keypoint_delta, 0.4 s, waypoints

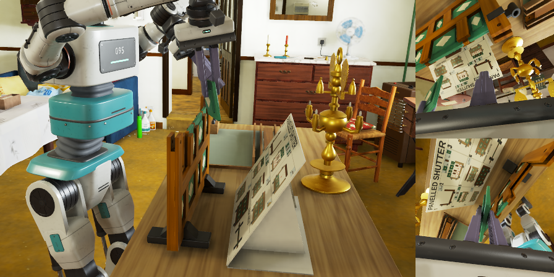R 12 194 1049, 13 96 24, -96 18 -22, 17. L 37 212 1240, 63 73 -25, 46 -9 88, 0. Base. Camera 546, 1 29 96, 100 -3 0

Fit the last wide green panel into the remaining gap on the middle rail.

R441508417465505503494492524 L505489524478523544494517539 B500500500
